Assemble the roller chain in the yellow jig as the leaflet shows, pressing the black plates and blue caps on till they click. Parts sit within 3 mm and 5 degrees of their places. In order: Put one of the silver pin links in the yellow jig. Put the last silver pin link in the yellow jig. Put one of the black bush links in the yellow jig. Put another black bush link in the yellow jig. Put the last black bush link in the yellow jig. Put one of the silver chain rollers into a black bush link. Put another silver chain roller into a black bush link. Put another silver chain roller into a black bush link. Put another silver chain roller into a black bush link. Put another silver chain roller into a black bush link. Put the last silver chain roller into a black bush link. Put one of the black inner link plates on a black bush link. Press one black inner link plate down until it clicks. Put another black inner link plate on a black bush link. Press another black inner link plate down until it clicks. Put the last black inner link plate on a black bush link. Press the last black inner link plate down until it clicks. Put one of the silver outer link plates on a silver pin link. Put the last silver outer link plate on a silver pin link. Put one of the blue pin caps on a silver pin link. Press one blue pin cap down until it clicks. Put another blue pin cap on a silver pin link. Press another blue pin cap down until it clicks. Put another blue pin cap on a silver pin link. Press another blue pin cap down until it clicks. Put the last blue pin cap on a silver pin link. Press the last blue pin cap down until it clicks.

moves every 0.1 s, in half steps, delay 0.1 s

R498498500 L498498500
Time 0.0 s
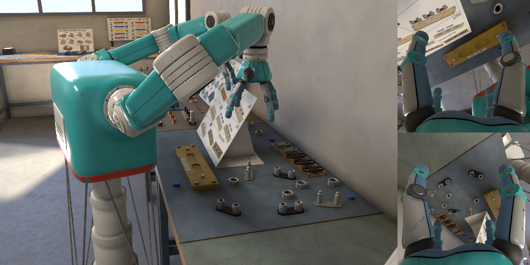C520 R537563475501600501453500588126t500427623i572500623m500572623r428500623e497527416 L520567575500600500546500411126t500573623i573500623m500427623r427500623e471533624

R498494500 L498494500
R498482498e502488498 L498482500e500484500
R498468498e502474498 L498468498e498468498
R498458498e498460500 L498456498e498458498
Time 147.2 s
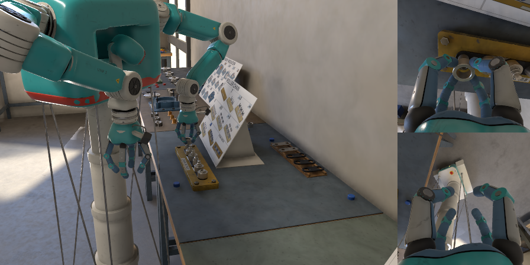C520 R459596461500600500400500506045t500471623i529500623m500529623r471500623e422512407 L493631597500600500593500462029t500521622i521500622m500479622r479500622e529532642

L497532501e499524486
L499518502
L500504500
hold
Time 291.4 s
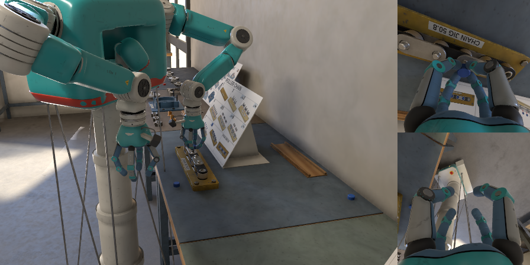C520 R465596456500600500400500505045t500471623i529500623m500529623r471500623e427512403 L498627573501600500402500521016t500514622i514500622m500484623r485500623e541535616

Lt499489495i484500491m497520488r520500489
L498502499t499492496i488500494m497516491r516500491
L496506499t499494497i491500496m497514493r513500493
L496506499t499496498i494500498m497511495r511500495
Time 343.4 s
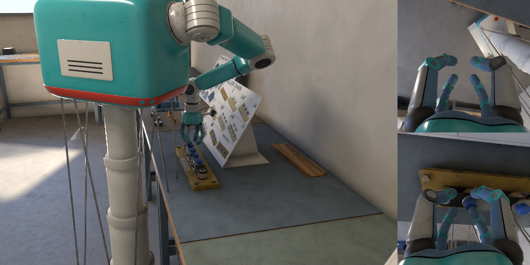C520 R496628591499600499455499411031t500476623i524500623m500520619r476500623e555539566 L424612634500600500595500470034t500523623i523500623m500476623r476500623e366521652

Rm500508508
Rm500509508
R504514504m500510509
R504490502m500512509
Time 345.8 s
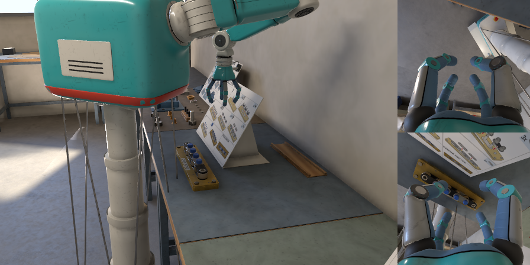C520 R525583577499600500505500400070t500458623i541500623m500542623r459500623e578497539 L424613634500600500595500470034t500523623i523500623m500476623r476500623e365521652

hold
hold
hold
hold
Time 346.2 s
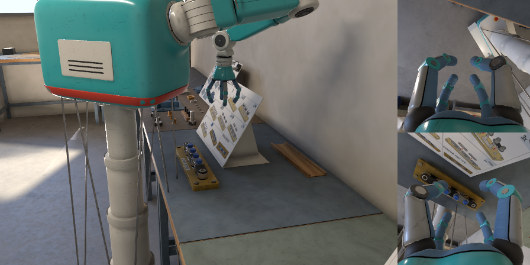C520 R525583577499600500505500400070t500458623i541500623m500542623r459500623e578497539 L425613634500600500595500470034t500523623i523500623m500476623r476500623e365521652

hold
hold
hold
hold
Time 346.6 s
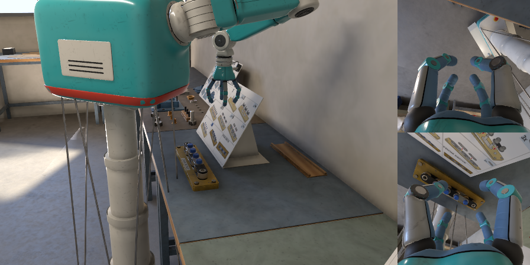C520 R525583577499600500505500400070t500458623i541500623m500542623r459500623e578497539 L425613634500600500595500470034t500523623i523500623m500476623r476500623e365521652

hold
hold
hold
hold
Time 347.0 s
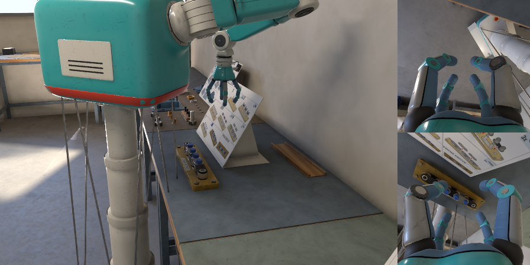C520 R525583577499600500505500400070t500458623i541500623m500542623r459500623e578497539 L425613634500600500595500470034t500523623i523500623m500476623r476500623e365521652

done
